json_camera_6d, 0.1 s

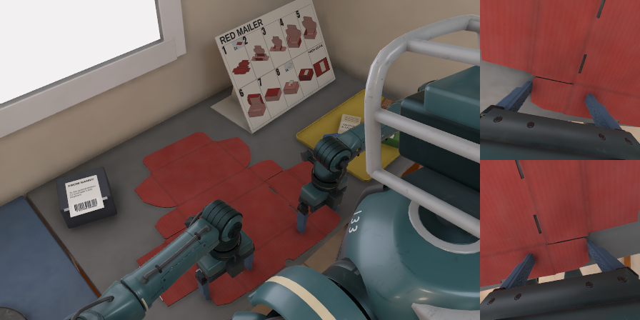R 192 138 1040, -2 73 69, 79 -41 45, 102. L -28 258 919, 3 71 71, 79 -45 42, 103. Base. Camera 836, -1 -72 -69
{"right": {"position": [0.192, 0.138, 1.040], "rotation": [-0.613, -0.549, 0.568, 0.790, -0.412, 0.455], "gripper": 0.102}, "left": {"position": [-0.028, 0.258, 0.919], "rotation": [-0.614, -0.547, 0.569, 0.789, -0.448, 0.420], "gripper": 0.103}, "base": [0.000, 0.000, 0.000]}

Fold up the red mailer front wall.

{"right": {"position": [0.196, 0.150, 1.028], "rotation": [-0.610, -0.548, 0.573, 0.792, -0.400, 0.461], "gripper": 0.100}, "left": {"position": [-0.025, 0.267, 0.909], "rotation": [-0.607, -0.546, 0.577, 0.794, -0.450, 0.410], "gripper": 0.100}, "base": [0.000, 0.000, 0.000]}
